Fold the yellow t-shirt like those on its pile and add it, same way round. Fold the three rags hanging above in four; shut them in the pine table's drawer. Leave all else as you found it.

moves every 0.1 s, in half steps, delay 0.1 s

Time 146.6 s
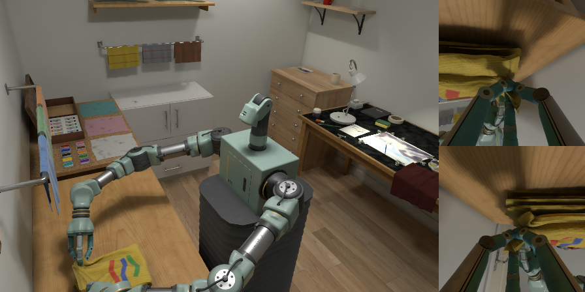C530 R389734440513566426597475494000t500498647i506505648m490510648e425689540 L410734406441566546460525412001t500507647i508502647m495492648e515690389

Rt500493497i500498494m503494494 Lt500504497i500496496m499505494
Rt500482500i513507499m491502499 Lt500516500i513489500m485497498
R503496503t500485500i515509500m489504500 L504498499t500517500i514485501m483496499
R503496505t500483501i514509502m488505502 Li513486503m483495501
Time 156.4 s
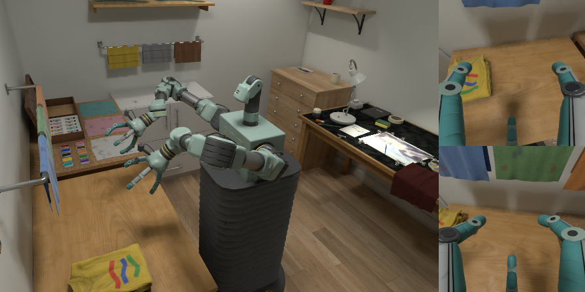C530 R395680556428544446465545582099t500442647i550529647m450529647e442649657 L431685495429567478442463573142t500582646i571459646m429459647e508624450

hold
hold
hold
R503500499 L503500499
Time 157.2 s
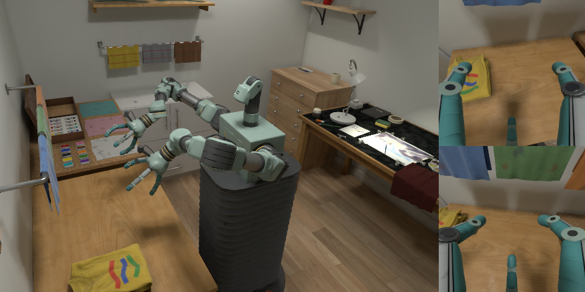C530 R395683555428544446465545582099t500442647i550529647m450529647e442653657 L431688494429567478442463573142t500582646i571459646m429459647e507627450

R502562501e497562497 L502562501e494564500
R504558499e497560497 L504558499e496562499
R504552499e497556497 L504554499e498560499
R504550499e499554497 L504552499e498558499
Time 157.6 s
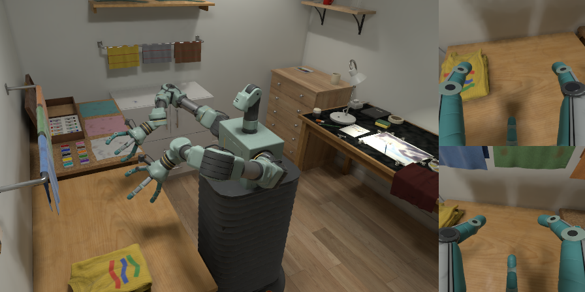C530 R395693555428544446465545582099t500442647i550529647m450529647e442662657 L431698495429567478442463573142t500582646i571459646m429459647e507637450

R504542499e499550497 L503544499e502554501
R503528499e501538498 L503528499e504540501
hold
R503500499
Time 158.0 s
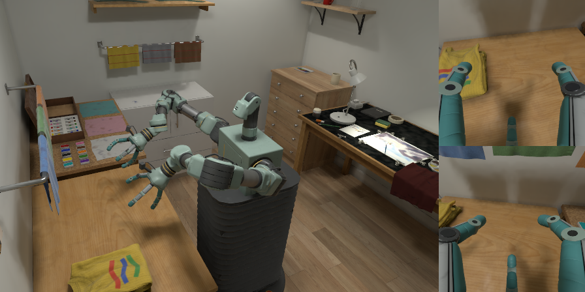C530 R395700555429544446465545583099t500442647i550529647m450529647e442669657 L431705494429567478442463573142t500582646i571459646m429459647e508643450

hold
hold
hold
hold
Le490528486
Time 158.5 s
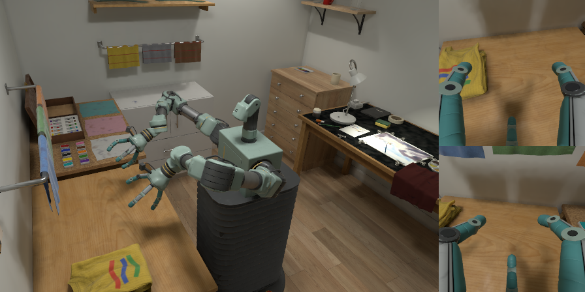C530 R395700555428544446465545582099t500442647i550529647m450529647e442669657 L431705494429567478442463573142t500582646i571459646m429459647e508643450

Le481558475
Le476582465
Le471598465
Le470606471
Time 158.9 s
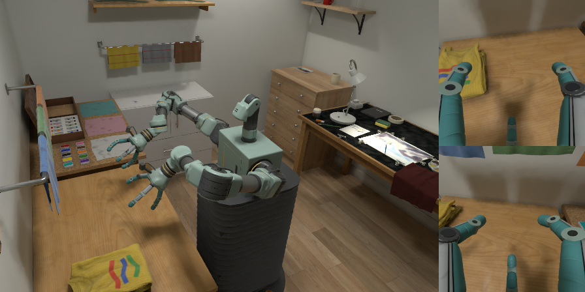C530 R395700555428544446465545582099t500442647i550529647m450529647e442669657 L431705495429567478442463573142t500582646i571459646m429459647e505653446

L503498499e469606479
Le471602484
Le473596491
Le478580497
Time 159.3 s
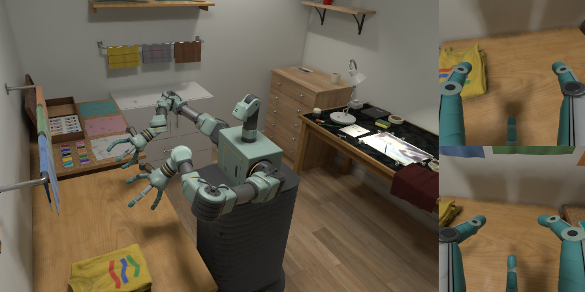C530 R395700555428544446465545582099t500442647i550529647m450529647e442669657 L431705495429567478442463573142t500582646i571459646m429459647e500669443

hold
hold
hold
hold
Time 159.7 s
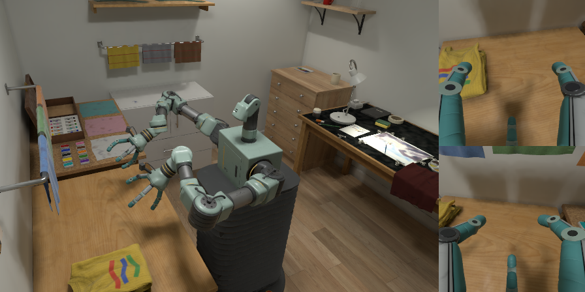C530 R395700555428544446465545582099t500442647i550529647m450529647e442669657 L431705495429567478442463573142t500582646i571459646m429459647e499675443

hold
Re495510496
Re492522497
Re489540501
Re488546498
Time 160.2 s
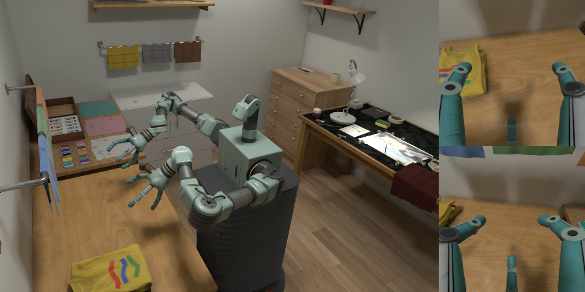C530 R395700555428544446465545582099t500442647i550529647m450529647e442671657 L431705495429567478442463573142t500582646i571459646m429459647e499675443

Re488548498
Re489546496
Re488548492
Re488550492
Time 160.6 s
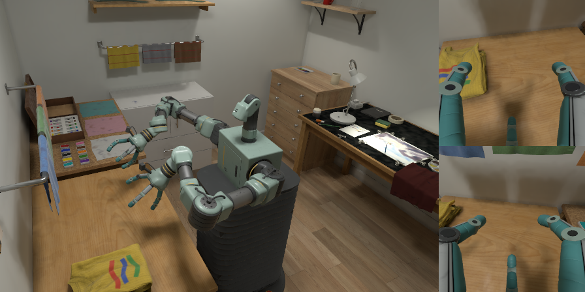C530 R395700555429544446465545582099t500442647i550529647m450529647e440679657 L431705495429567478442463573142t500582646i571459646m429459647e499675443

Re489550494
Re489548488
Re489548488
Re489546488
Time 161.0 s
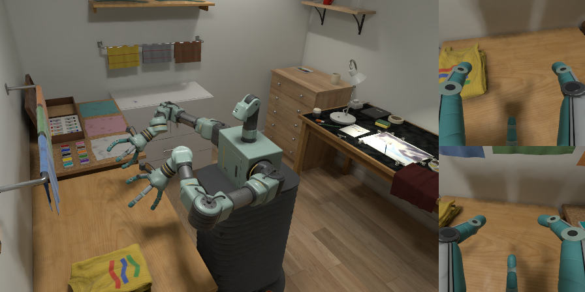C530 R395700555429544446465545582099t500442647i550529647m450529647e439686656 L431705495429567478442463573142t500582646i571459646m429459647e499675443

hold
hold
hold
hold
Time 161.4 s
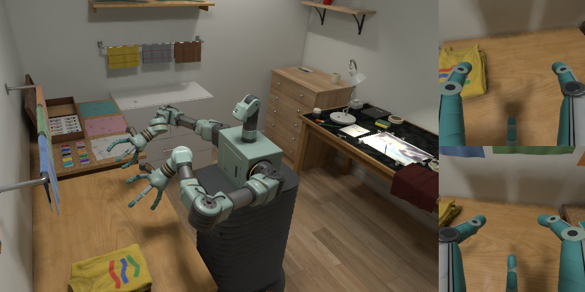C530 R395700555428544446465545582099t500442647i550529647m450529647e438690655 L431705495429567478442463573142t500582646i571459646m429459647e499675443

hold
R501494492503496505500t500506500i495498500m505497500 L500494494495504503500t500494500i494503500m505503500
R497492484507490511500t500512500i490495500m510494500 L496490486489510503500t500488500i489506500m511506500e512492489
R492486474511484516500t500511500i490495500m510494500 L490484473481520506500t500488500i490506500m510506500e525484481
R488482465515478524500t500507500i490494500m510494500 L484480465475526506500t500491500i490506500m509505500e536474474
R486480460517474527500t500510500i490494500m510494500 L482476460470530509500t500494500i490506500m509505500e542474469
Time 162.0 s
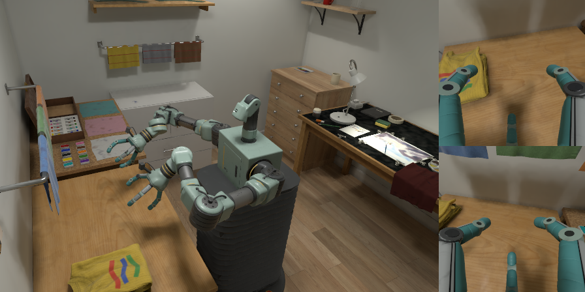C530 R393699552429542443457538582076t500454647i540523647m460523647e437690654 L429704492426563479449468580121t500568647i559466647m440465647e502672440

R485478457518472529500t500501500i499499500m501499500 L480476458468532508500t500495500i490506500m509506500e541482471
R485478457520472530500t500509499i490494498m510495498 L478474457468532508500t500495500i490506500m509505500
R485478457520472530500t500504500i497498500m504498500 L478474457468534508500t500493500i490506500m509505500
R485478455520472530500t500505500i496498500m504498500 L478474457468534508500t500492500i490506500m510505500
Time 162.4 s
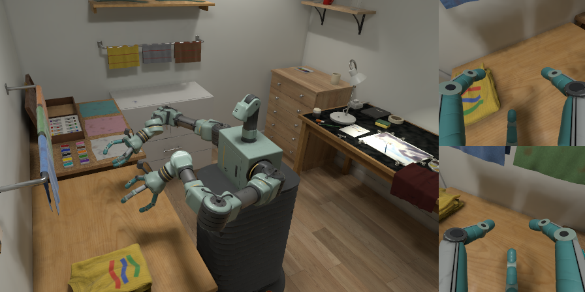C530 R391696546432538437442524578060t500461646i533519646m468519646e435689651 L426700486420557481463479591101t500562647i548473647m450471647e508670436

R483478455518472529500t500506499i492496499m508496499 L478474457467534510500t500492500i490506500m510506500
R483478456518472529500t500515496i481489494m518489494 L478474457467532510500t500492500i489506500m510506500
R485478457518472529500t500500501i501500500m499501500 L478474457467532510500t500492500i491505500m510506500
R485478457518474529500t500495502m493504502 L478474457467532510500t500492500i495502500m505503500
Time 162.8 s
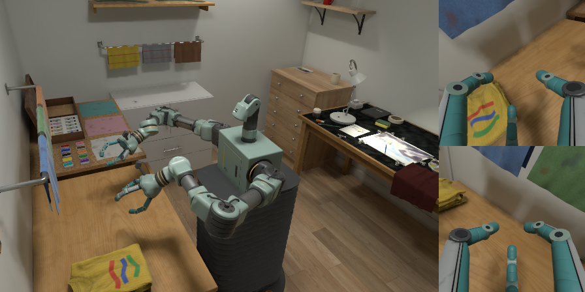C530 R388693538437534430427503568034t500472645i521512644m479512644e433688647 L421696479414550487484497599072t500551647i534481647m463479647e515671431

R485478457520474530500t500492502 L478474457468532508500t500489500i497502500m505503500
R483478456520472530500t500497500 L478474457467532510500t500488500m504502500
R483476456520472530500 L479474455468532508500t500497500i494503499m506504499
R483478456518472529500 L478474457467534510500t500490497i485508495m516509495
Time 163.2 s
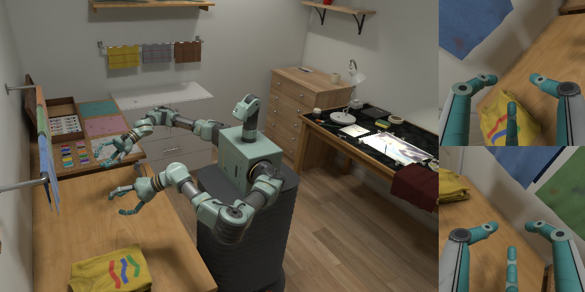C530 R385690532442532425419487558054t500464647i530517646m470517647e431686643 L418692473411544493499513599059t500539647i531482647m468481647e521673427

R483478456518472529500 L478474457467534510500t500496499i497502499m504502499
R482478458518472529500 L478474457467534510500t500498500i505497501m496498501
R483478456518472529500 L478474457468532508500
R483476456520472530500 L478472457468532508500
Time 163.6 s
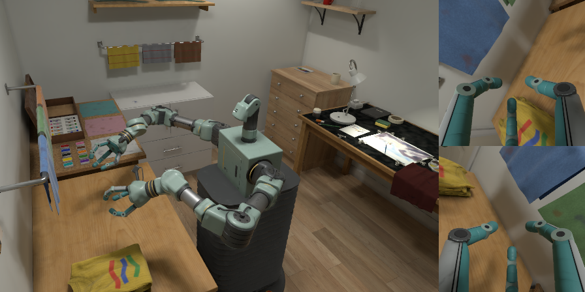C530 R382687525449531420415469542055t500464647i531517646m470518647e429682638 L414689466408540502516530594050t500535646i528484646m473484646e526674425

R483478456520472530500 L478472459468532508500
R482476458520472530500 L478472457467534510500
R482476458518472529500 L476472456467534510500
R485478457518472529500 L476472456467532510500
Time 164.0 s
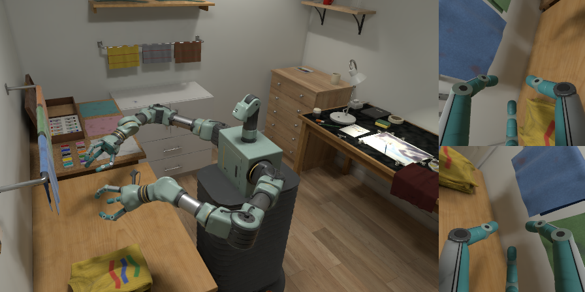C530 R379684518456532416416452525055t500464647i531517646m470518647e428677632 L410685460408537512530547583055t500536646i531482646m470483647e528672424

R484476459518474529500 L476472458467532510500
R487480464517476527500 L480474464472528510500
R490482472512482521500 L486480472477522507500
R496488482508488513500 L493486483485514506500
